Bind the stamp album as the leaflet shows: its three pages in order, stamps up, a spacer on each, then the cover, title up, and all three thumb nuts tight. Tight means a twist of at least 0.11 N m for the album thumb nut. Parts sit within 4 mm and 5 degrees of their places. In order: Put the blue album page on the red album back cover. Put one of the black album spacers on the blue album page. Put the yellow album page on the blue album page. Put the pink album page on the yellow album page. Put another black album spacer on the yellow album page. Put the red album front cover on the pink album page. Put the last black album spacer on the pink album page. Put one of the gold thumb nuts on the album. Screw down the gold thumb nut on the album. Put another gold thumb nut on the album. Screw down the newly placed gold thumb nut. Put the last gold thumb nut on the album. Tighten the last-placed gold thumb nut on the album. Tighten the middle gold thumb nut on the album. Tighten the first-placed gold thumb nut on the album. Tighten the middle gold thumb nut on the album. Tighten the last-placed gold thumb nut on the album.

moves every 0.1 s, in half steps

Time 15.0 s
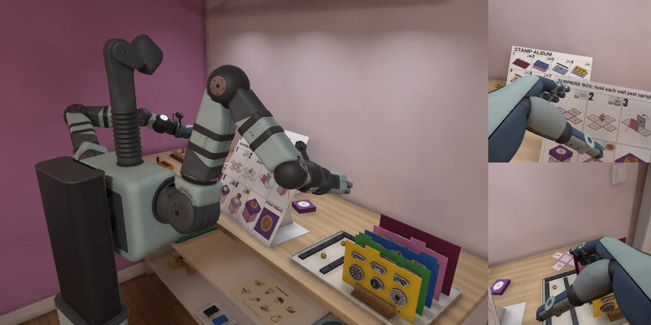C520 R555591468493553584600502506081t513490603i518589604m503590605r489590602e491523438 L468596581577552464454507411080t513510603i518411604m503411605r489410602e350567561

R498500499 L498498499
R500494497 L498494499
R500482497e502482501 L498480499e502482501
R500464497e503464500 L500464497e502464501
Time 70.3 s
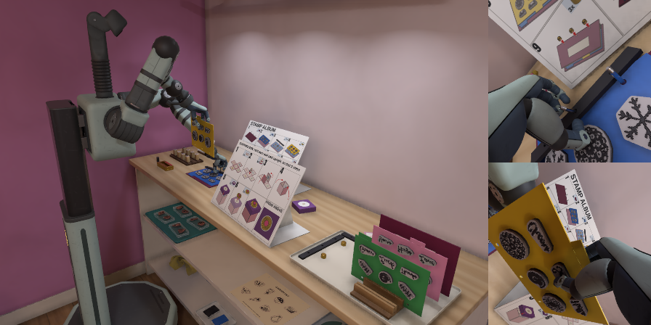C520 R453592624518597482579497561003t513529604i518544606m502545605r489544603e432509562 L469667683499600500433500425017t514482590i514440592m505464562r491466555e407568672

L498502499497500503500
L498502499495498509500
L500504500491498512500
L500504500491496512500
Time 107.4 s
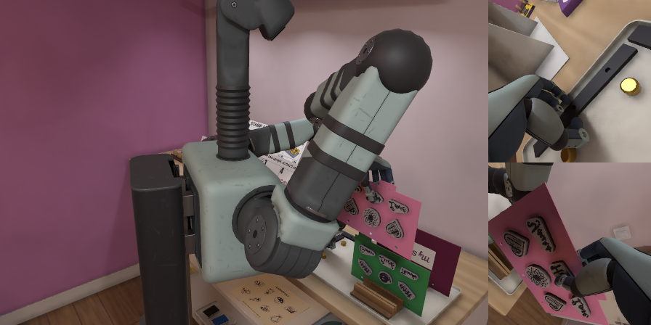C520 R574585434517597482579498561003t512531604i517547605m503546605r490546602e546506368 L568667509505600493560491420015t514480590i514441593m505463562r491466555e551558492

L503500492485500488500
L505506490491500493500
L507510489
Rt501530484i499481490 L507508487
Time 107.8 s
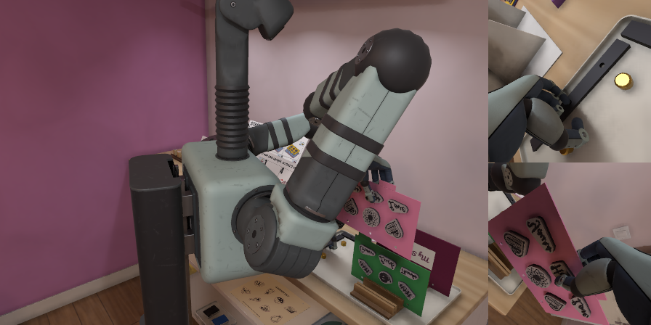C520 R574584433517597482579497561003t512531604i517547605m503546605r490546602e546506368 L569668507510598486559483421015t514480590i514441591m505463562r491466555e549557496

L510502483500500500500i500500501
L507492489504500502500
Ri498482492 L500484496506500505500
L495486506511500509500
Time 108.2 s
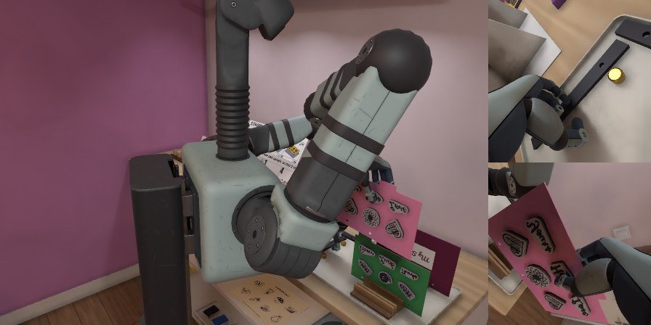C520 R574585433517597482579498561003t512531604i518547605m503546605r490546602e546506368 L571667505509599487560484421015t514480590i514441592m505463562r491466555e550557493

L491494511515500512500
L489502513517500512500
Rt502530484i497483492 L491502511513500509500
L495502506508500505500
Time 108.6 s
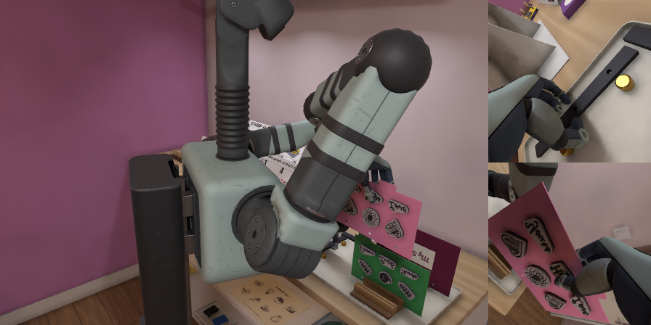C520 R574584433517597482579497561003t512531604i519547606m503546605r490546602e546506368 L569666508501600498560498420015t514480590i514441592m505463562r491466555e553560487

hold
hold
L496498500
hold
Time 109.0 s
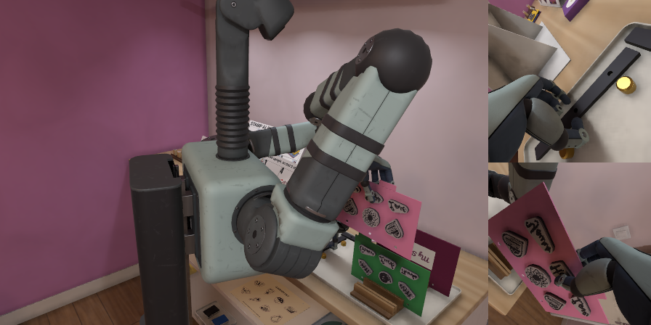C520 R574584433517597482579498561003t513531604i519547606m503546605r490546602e546506368 L569666508500600499560499420015t514480590i514441592m505463562r491466555e553560486

L496502500502500502500
L494506499506500505500
L494508501506500505500
L496508502506500505500
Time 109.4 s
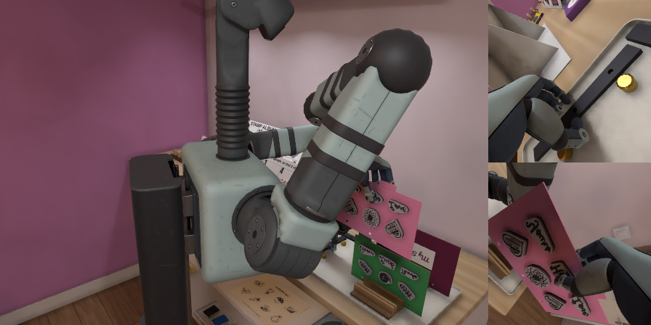C520 R574585433517597482579498561003t513531604i519547606m503546605r490546602e546506368 L568668508497600502560503420015t514480590i514441592m505463562r491466555e554562485

L496510502
L494514499
L496510500502500500500
hold
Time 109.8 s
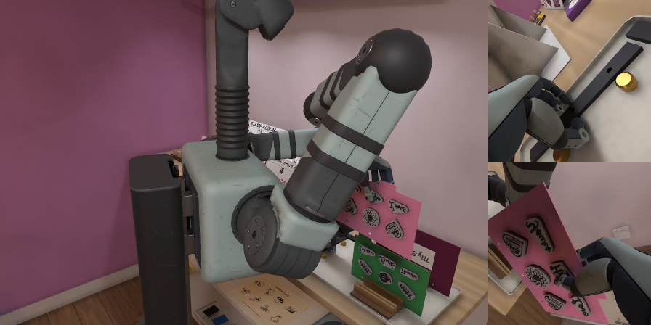C520 R574584433517597482579497561003t513531604i519547606m503546605r490546602e546506368 L568669509496600505560507420015t514480590i514442591m505463562r491466555e554565483

hold
L498506500
L498506500496500498500
L500502496492500495500
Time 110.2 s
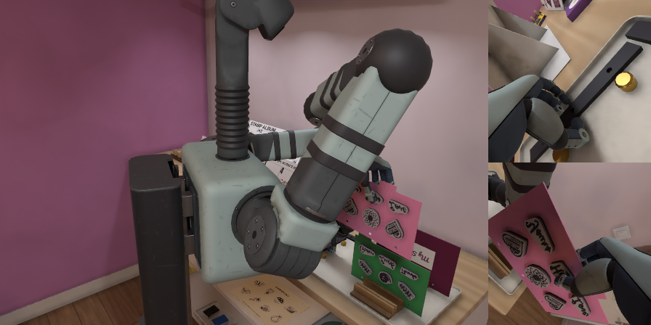C520 R574585433517597482579497561003t513531604i519547606m503546605r490546602e546506368 L568669509496600505560506420015t514480590i514441591m505463562r491466555e554565483

Ri498482491r500495498 L503500492489500493500
L505500488489500493500
Rt502530484i498481490 L505498490491500493500
Ri500479489m501492496 L503498492
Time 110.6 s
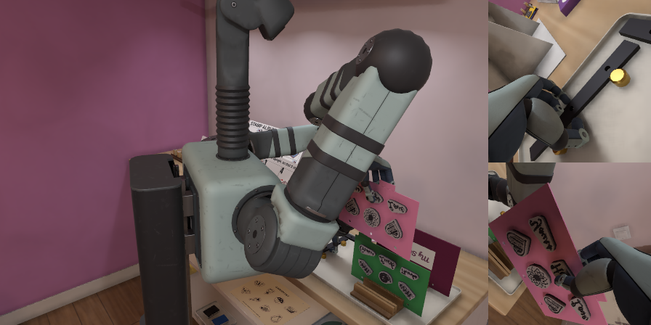C520 R574585433517597482579498561003t513531604i518547606m503546605r489545602e546506368 L570669507501600498560498420015t514480590i514441592m505463562r491466555e553563486

L501500494
Ri498481491 L498500498502500500500
L496500502506500503500
L496502504506500505500
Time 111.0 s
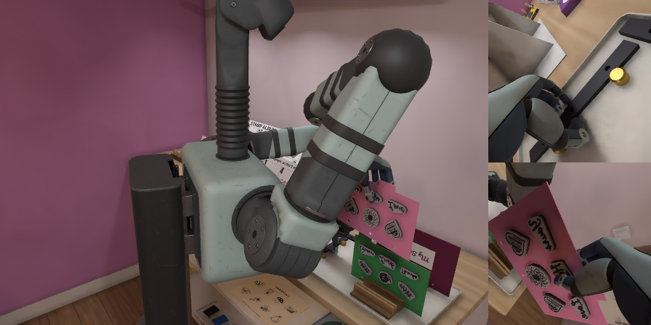C520 R574584433517597482579497561003t513531604i518547606m504546605r489545602e546506368 L569670507499600500560500420015t514480590i514441592m505463562r491466555e553563485

L496502502504500504500
hold
L498500502502500500500
hold
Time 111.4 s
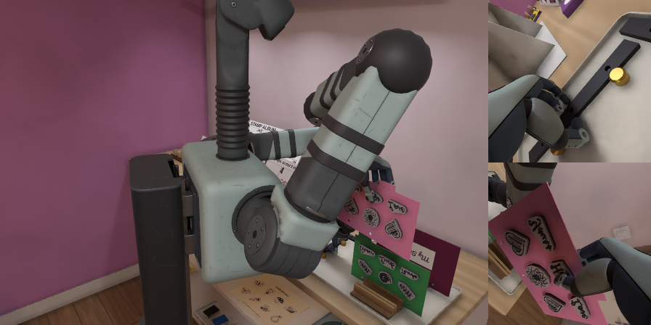C520 R574584433517597482579497561003t513531604i518547606m504546605r489545602e546506368 L569670507498600501560502420015t514480590i514441592m505463562r491466555e554565484

hold
hold
hold
L496500500
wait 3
Lt500497500i500503500
L496500500t501495500i501505500
hold
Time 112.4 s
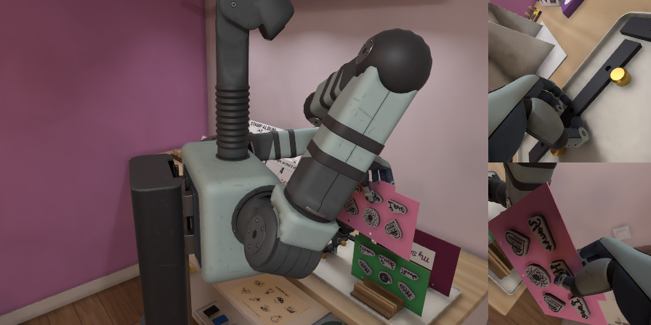C520 R574585433517597482579498561003t513531604i518547606m504546605r489545602e546506368 L569670507498600501560502420011t514478590i514444591m505463562r491466555e554565484

Li500505500
Lt500502500i500501500
Lt500498498i500504498m500500499r500500499
Lt500494497i501507496m500500497r500500497
Lt501491496i502509495
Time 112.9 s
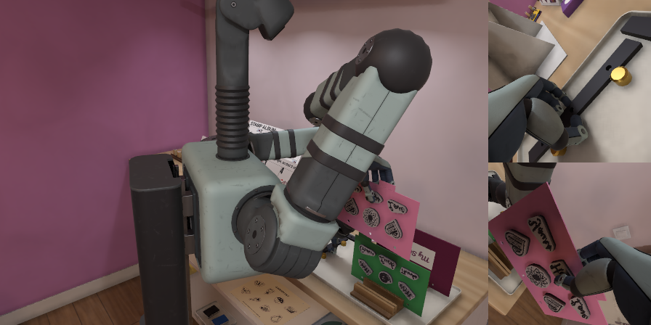C520 R574585433517597482579498561003t513531604i518547606m504546605r489545602e546506368 L569670507498600501560502420008t514476590i515447591m505463561r491466554e554565484

Rt501529485i498480490r501495498 Li502508496m500500497
Lt501490496i502510496m500500497r500500498
L496490504r500500498
L491474507m500500497r500500498
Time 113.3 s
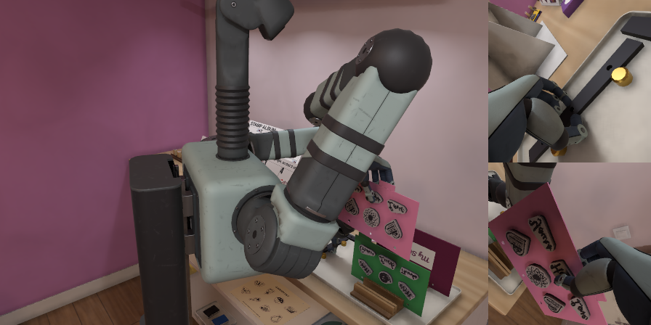C520 R574585433517597482579498561003t513531604i518547606m504546605r489545602e546506368 L569670507498600501560502420008t515476590i516447591m505463557r491466552e554564484

L489454513r500500498
L484440518500502500500
L493428525496512498500m500500498r500499498
L511416531491530493500
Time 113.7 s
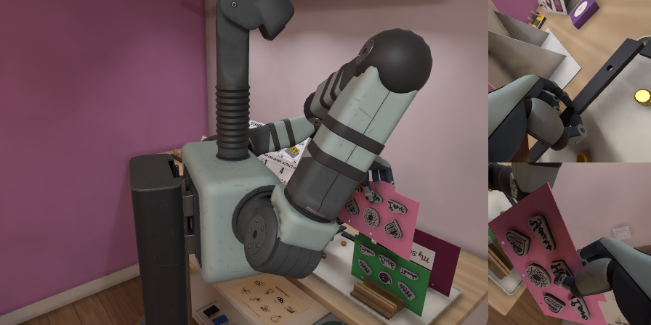C520 R574585433517597482579498561003t513531604i518547606m504546605r489544602e546506368 L567658511499600500557501418008t515476590i516447591m505463554r491465549e550553488

L531408533489542491500
L545408527489550493500m500499499r500499498
L556410520489552493500
L565412513491550493500
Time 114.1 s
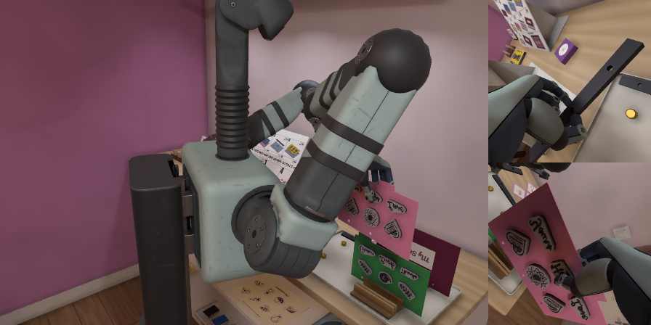C520 R574584433517597482579498561003t513531604i518547606m504546605r489544602e546506368 L576639517503600491527490404008t515476590i516447591m505462553r491464547e541535492

L572416506494548495500
L575418498496550496500
L574420488498552496500
L571420479500552496500
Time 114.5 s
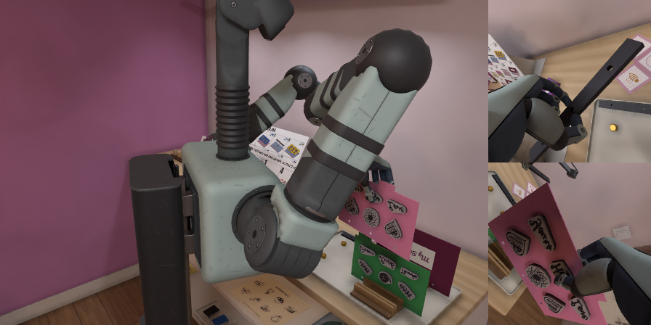C520 R574585433517597482579498561003t513531604i518547606m504546605r489544602e546506368 L592622517502599487490487401008t515476590i516447591m505462553r491464547e536526490

L568424469502554498500
L565426457502556496500
L558432446504558496500
L551438437506558497500
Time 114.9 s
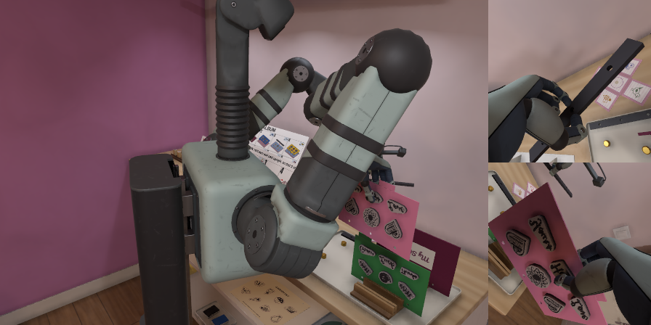C520 R574585433517597482579498561003t513531604i518547606m504546605r489544602e546506368 L606607508499599488452489413008t515476590i516447591m505462553r491464547e533521484

L542450426509558495500
Rt500529485i498480489 L531462417509558495500
L521474414511556495500
L515482413511554495500
